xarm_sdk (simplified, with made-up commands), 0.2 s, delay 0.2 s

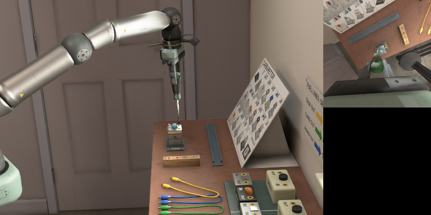R 752 -44 255, 5 0 -100, -83 -56 -4, 32. Base. Camera -308 -1557 845, 51 78 -35, 82 -56 -5
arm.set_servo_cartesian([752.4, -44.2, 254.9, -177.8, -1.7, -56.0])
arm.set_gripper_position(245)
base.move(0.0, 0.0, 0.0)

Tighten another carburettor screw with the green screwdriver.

arm.set_servo_cartesian([753.0, -43.9, 244.8, -177.9, -2.4, -44.6])
arm.set_gripper_position(201)
base.move(0.1, 0.0, 0.0)
